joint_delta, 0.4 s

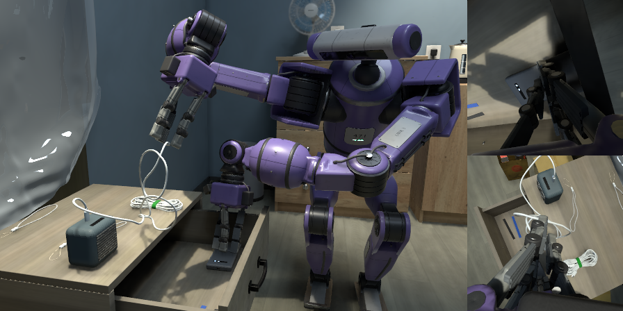R joints 142 112 -75 113 81 -89 67, 670 -432 758, 43 -25 -87, -57 -82 -4, 6. L joints 115 -4 -73 76 -136 97 -3, 495 -352 430, 28 -5 -96, -94 21 -28, 5. Torso joints 11. Camera 1401 -111 894, -95 -23 -23, -23 97 0

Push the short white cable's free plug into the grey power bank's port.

R428457471511542540658494 L501489486488492503505502
